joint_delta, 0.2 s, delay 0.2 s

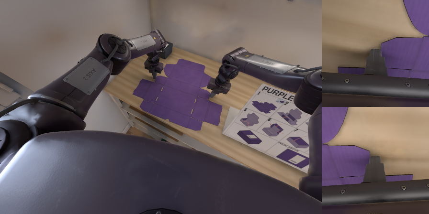R joints 87 20 -117 58 -64 12 -40, 597 -189 14, 0 0 -100, -14 -99 0, 0. L joints 84 6 -128 28 -63 30 -66, 651 206 13, 0 0 -100, -14 -99 0, 0. Torso joints 739. Base. Camera 121 17 630, 45 12 -89, 26 -97 0

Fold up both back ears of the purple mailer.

R498483512510495491524500 L507534509526503489487501
